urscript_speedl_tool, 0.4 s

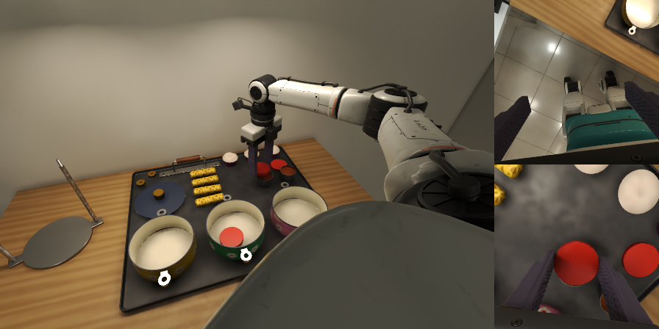R 43 491 589, 0 100 0, 68 0 73, 58. L -251 87 20, 0 100 0, 61 0 79, 128. Base. Head -53 39. Camera 556, 0 63 77, 100 0 0

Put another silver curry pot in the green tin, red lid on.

speedl(in_tool([-0.024, 0.001, 0.003, 0.00, 0.00, 0.00]), a=5) # right
rq_move(160) # right
speedl(in_tool([0.000, 0.000, 0.000, 0.00, 0.00, 0.00]), a=5) # left
rq_move(0) # left
set_base([0.000, 0.000, 0.000])
set_head([0.00, 0.00])
